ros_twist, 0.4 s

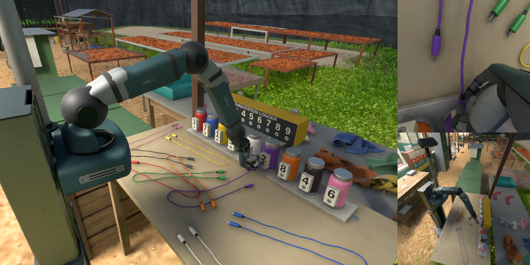R 707 -55 911, 77 -44 -46, -17 55 -82, 0, tips 19 35 106, 18 59 108, 5 40 64. Base. Camera 5 -672 1540, 46 76 -46, 85 -52 0

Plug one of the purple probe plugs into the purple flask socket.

twist: {linear: {x: 0.023, y: 0.004, z: 0.001}, angular: {x: 0.00, y: 0.00, z: 0.00}}
gripper: {position: 0.000}
thumb: {thumb_x: 0.000, thumb_y: 0.000, thumb_z: 0.000}
index: {index_x: 0.000, index_y: 0.000, index_z: 0.000}
middle: {middle_x: 0.000, middle_y: 0.000, middle_z: 0.000}
cmd_vel: {linear: {x: 0.000, y: 0.000}, angular: {z: 0.000}}
